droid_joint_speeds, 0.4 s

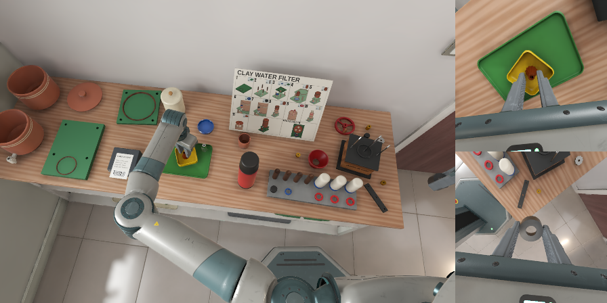R joints 109 63 -90 137 108 -95 40, 403 -292 978, 0 0 -100, 57 -82 0, 49. L joints 76 64 -87 80 85 -79 -14, 610 549 747, 0 0 -100, 50 87 0, 25. Torso joints 611. Base. Camera 140 375 1827, 40 0 -92, -1 -100 0

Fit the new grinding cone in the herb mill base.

[0.00, 0.00, 0.00, 0.00, 0.00, 0.00, 0.00, 0.70, 0.08, -0.02, 0.03, 0.04, 0.01, -0.11, -0.08, 0.80, 0.000, 0.000, 0.000, 0.000]
